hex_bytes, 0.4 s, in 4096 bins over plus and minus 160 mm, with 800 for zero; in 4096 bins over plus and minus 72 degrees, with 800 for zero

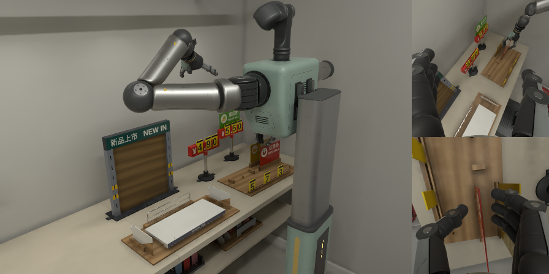R 333 709 1902, -28 95 -10, -64 -11 76, 35, tips 0 -28 144, 23 24 146, 0 24 146, -23 24 146. L -37 217 1490, 22 52 82, 95 6 -29, 126, tips 0 76 145, 23 -74 147, 0 -74 147, -23 -74 147. Base. Camera 898, -1 33 94, 100 2 0

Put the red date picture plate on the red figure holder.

8017FE80A800800800B728007B381A80084580880084580880084380D800800800800800800000800800800800800800800800800800800800800800800
